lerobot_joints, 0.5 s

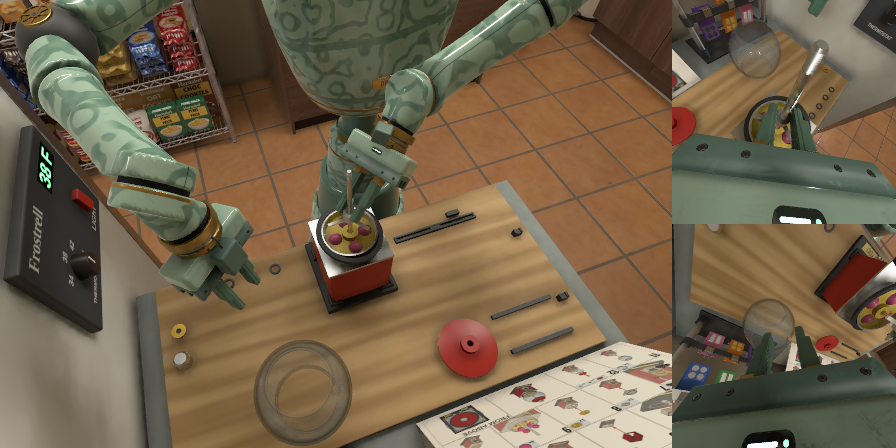R joints 82 63 -84 87 116 -86 3, 510 -381 263, 19 18 -96, -70 72 0, 31. L joints 98 -4 -123 96 34 -34 -81, 419 -185 234, 38 -67 -64, -87 -49 0, 20. Torso joints 507. Base. Camera 787 -321 792, -53 16 -84, 34 94 -4
{"right_j1.pos": 81.5, "right_j2.pos": 63.3, "right_j3.pos": -83.9, "right_j4.pos": 86.9, "right_j5.pos": 116.2, "right_j6.pos": -86.0, "right_j7.pos": 3.4, "right_grip.pos": 28, "left_j1.pos": 97.9, "left_j2.pos": -4.0, "left_j3.pos": -123.1, "left_j4.pos": 95.8, "left_j5.pos": 34.4, "left_j6.pos": -34.1, "left_j7.pos": -81.0, "left_grip.pos": 18, "t1.pos": 506.8, "forward.pos": 0.0, "left.pos": 0.0, "turn_left.pos": 0.0}

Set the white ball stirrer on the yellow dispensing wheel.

{"right_j1.pos": 81.5, "right_j2.pos": 63.3, "right_j3.pos": -83.9, "right_j4.pos": 87.0, "right_j5.pos": 116.2, "right_j6.pos": -86.0, "right_j7.pos": 3.3, "right_grip.pos": 28, "left_j1.pos": 92.1, "left_j2.pos": -4.3, "left_j3.pos": -124.0, "left_j4.pos": 92.3, "left_j5.pos": 30.0, "left_j6.pos": -33.6, "left_j7.pos": -81.0, "left_grip.pos": 1, "t1.pos": 506.8, "forward.pos": 0.0, "left.pos": 0.0, "turn_left.pos": 0.0}
